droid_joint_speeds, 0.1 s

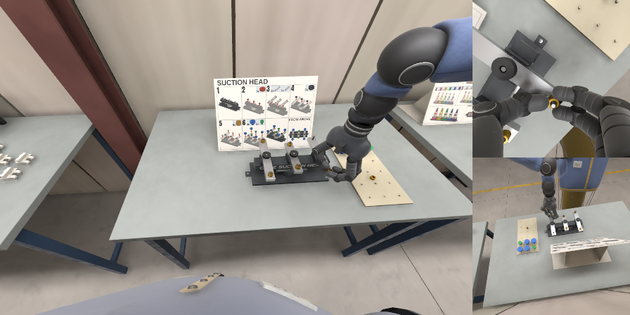R joints 127 48 -122 139 -71 13 -50, 525 -245 105, 0 -1 -100, -69 -72 0, 4, tips 0 -15 158, 15 11 160, -15 12 160. Torso joints 614. Base. Camera 132 6 577, 65 11 -75, 16 -99 0

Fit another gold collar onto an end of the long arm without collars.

[0.00, 0.00, 0.00, 0.00, 0.00, 0.00, 0.00, 0.97, 0.000, -0.015, 0.000, 0.000, 0.000, 0.000, 0.000, 0.020, 0.005, 0.000, 0.000, 0.000, 0.00]
